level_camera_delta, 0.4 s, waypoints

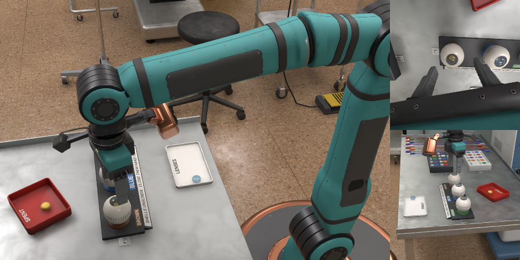R -155 683 660, 0 100 0, -49 0 87, 71. Camera 1655, 1 63 78, 100 -1 0

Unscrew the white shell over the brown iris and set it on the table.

R501554493499498500500
